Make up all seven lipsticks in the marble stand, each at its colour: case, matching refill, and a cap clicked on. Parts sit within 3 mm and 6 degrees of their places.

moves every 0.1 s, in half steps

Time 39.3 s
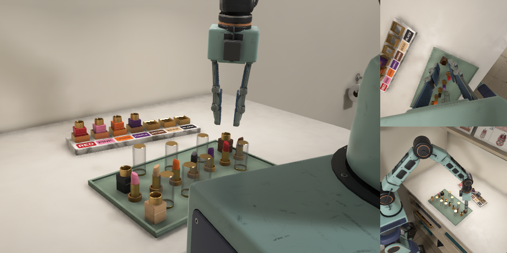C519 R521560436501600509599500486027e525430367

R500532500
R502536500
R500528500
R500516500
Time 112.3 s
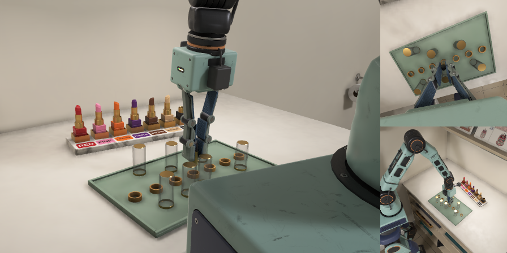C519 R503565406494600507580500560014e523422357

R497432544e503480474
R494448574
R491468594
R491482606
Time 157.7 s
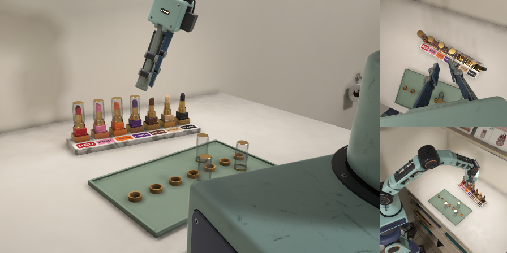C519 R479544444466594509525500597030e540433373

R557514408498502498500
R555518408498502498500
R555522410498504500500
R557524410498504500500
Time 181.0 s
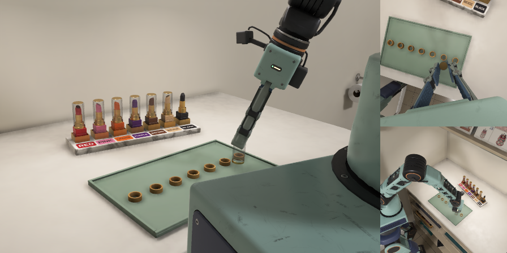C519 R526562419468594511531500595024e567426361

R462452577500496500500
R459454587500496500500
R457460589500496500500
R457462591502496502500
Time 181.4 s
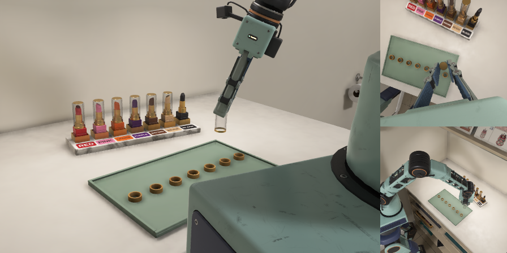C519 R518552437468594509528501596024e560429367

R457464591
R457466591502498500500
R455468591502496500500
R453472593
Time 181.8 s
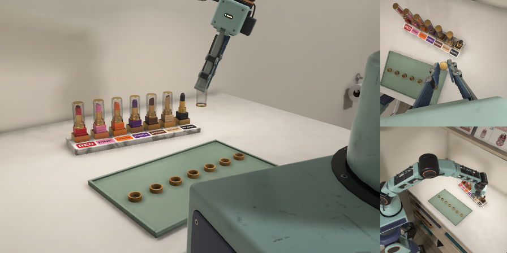C519 R508545457467594508525501597024e553438376

R457476593502498500500
R462482579502498502500
R470488563504498502500
R481496541
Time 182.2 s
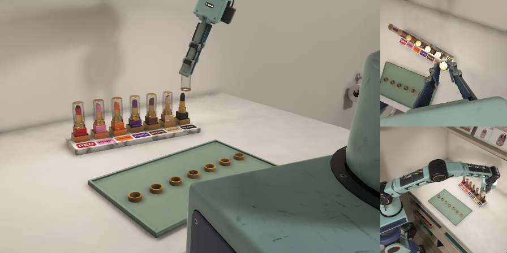C519 R499541473466594507523501597024e545452386

R491502522502500500500
hold
hold
hold
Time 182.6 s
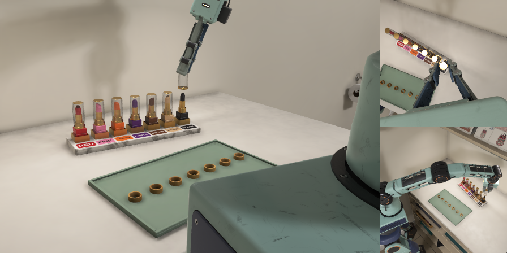C519 R498541476466594508523500597024e543455388

R498500500
hold
R500500500
hold
hold
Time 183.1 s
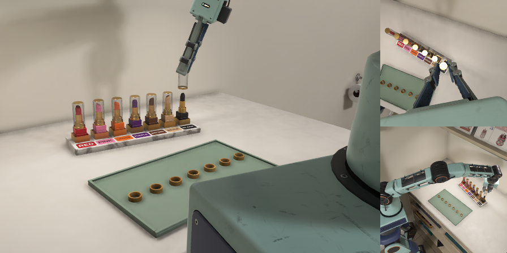C519 R498541476466594508523500597024e543455388

R500508500
R500518500
R502532502
R502540502
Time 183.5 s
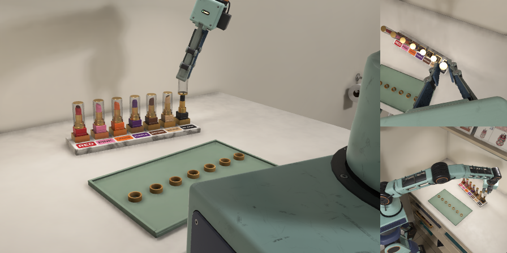C519 R498546476466594508523500597024e543457388

R500540500
R500534500
R500528500
R500522500
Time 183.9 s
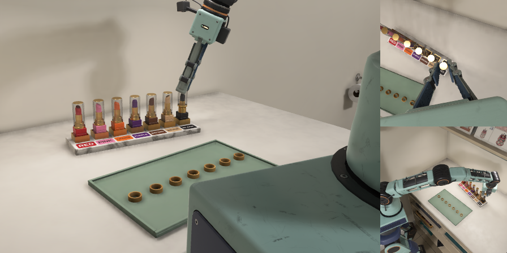C519 R498553476466594508523500597024e543460390

R500518500
R500514500500500500490
R500510500
R500506500
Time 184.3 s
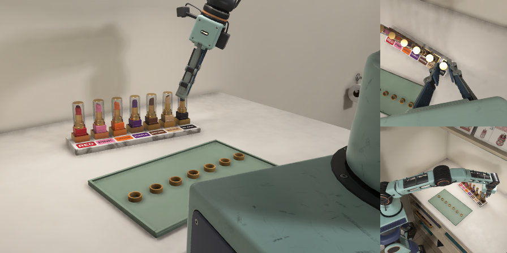C519 R498556476466594508523500597024e543462390

hold
hold
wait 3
R500510500
R500522500
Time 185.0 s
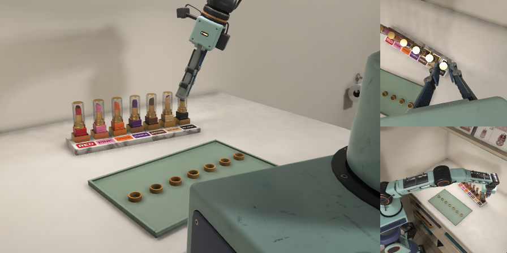C519 R498557476466594508523500597024e543462390

R500530500
R500538500
R502540500
hold
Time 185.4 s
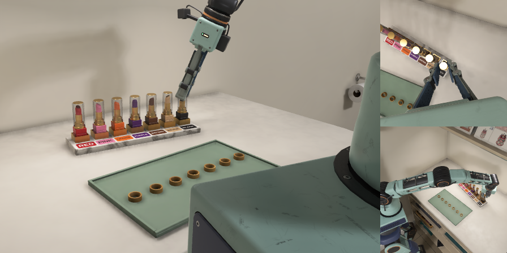C519 R498557476465593509523499597024e544463391

hold
hold
R502510500
R502486500
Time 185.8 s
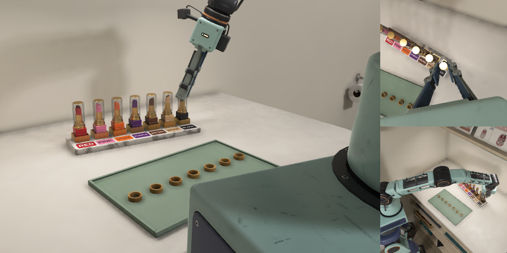C519 R498557476465593508523500597024e544462391

R500480498
hold
hold
hold
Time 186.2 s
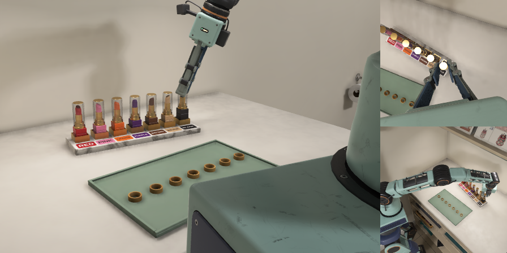C519 R498555476466594508523500597024e544461390

hold
R502506500
R500510500
R500512500
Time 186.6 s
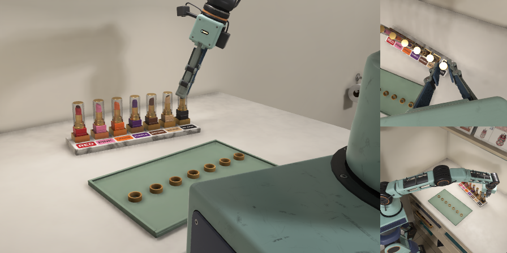C519 R498556476466594508523500597024e544461390

R500508500
R500506500
R500504500500500500510
R500502500500500500505
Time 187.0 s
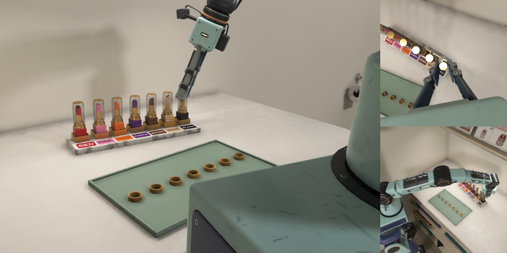C519 R498557476466594508523500597029e544462390

hold
R500500500
R500498500
R500484500
R500468500
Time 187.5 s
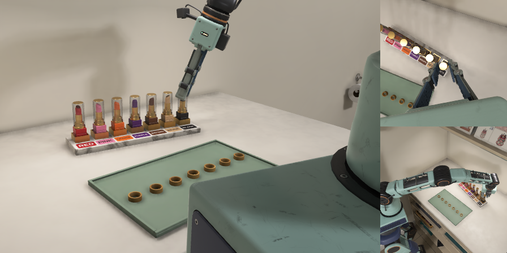C519 R498556476466594508523500597029e544461390

R500450498
R502438498500500500531
R510426490
R519422477
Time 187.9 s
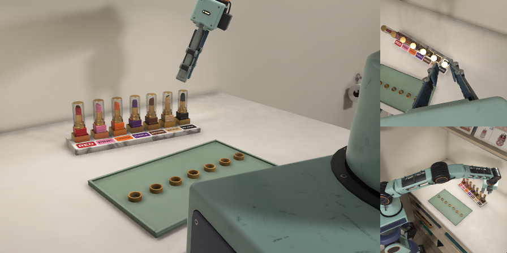C519 R499543475466594509523499597038e544454387

R535428461
R545442449
R546460445
R543474449
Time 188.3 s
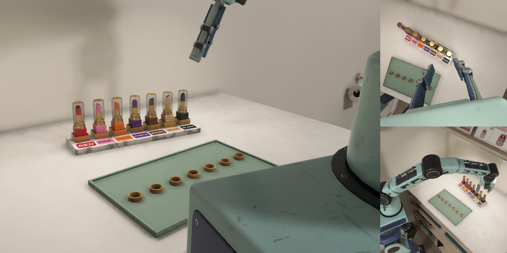C519 R508530465466594509523499597060e551439377

R531486465
R517494481
R506500492
R502500498
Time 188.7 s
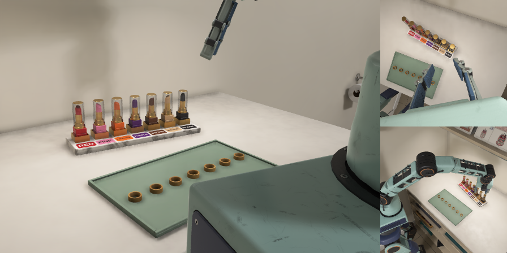C519 R512528460466594509523499597060e554434373

hold
hold
hold
hold
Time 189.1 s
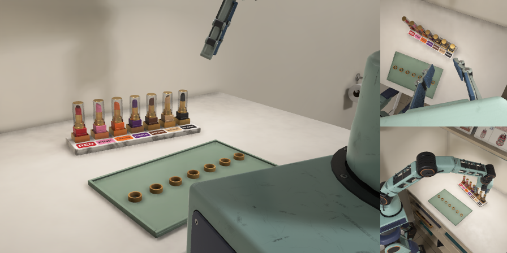C519 R512528460466594508523500597060e554434373

hold
hold
hold
hold
